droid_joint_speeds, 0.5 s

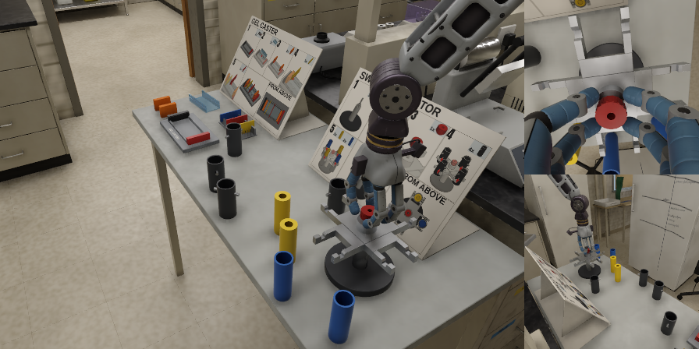R joints 3 33 114 0 33 -126, 696 -27 160, 1 0 -100, -55 84 -1, 24, tips 18 -20 146, 18 20 146, -18 19 146, -18 -20 146. Torso joints 549. Base. Camera 792 602 680, 14 -80 -58, -99 -17 0

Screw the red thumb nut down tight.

[0.01, 0.00, 0.00, 0.03, 0.00, -1.30, 0.81, 0.000, 0.000, 0.000, 0.000, 0.000, 0.000, 0.000, 0.000, 0.000, 0.000, 0.000, 0.000, 0.000, 0.000, 0.000, 0.000]
